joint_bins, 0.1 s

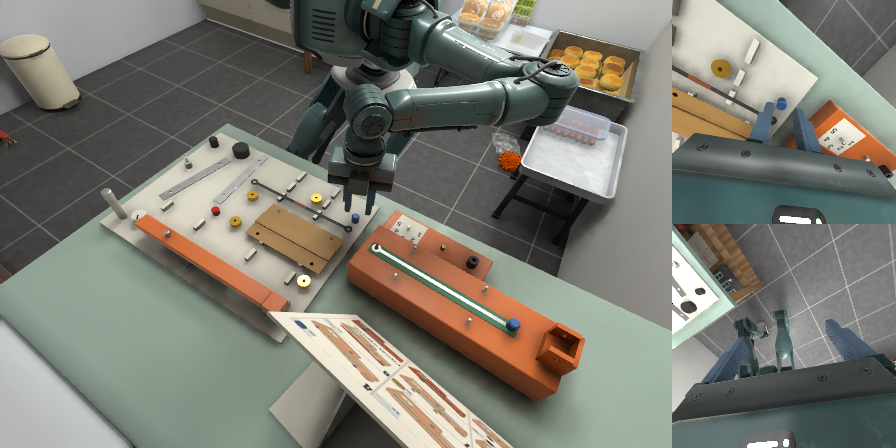R joints 147 48 -116 110 -50 97 -125, 357 -214 268, 0 0 -100, 0 -100 0, 110. L joints 85 93 -82 121 -89 93 67, 325 418 53, -1 1 -100, -63 78 1, 29. Torso joints 251. Base. Camera 649 726 561, -41 -46 -79, -77 64 2

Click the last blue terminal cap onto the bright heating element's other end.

128 128 128 128 128 128 128 255 125 127 126 127 126 124 128 67 128 128 128 128
